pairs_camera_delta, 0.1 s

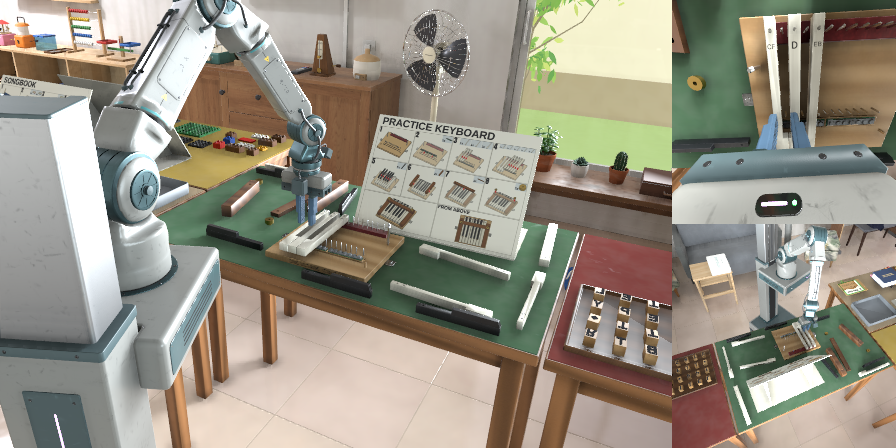R -71 -13 1374, -2 91 42, 90 20 -38, 18. Base. Camera 1431, 2 -90 -43

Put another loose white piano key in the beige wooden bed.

position x=+45 y=+6 z=-41 rotation rx=+0.2 ry=-10.4 rz=-4.9 | base forward=+0 left=+0 turn_left=+0.0
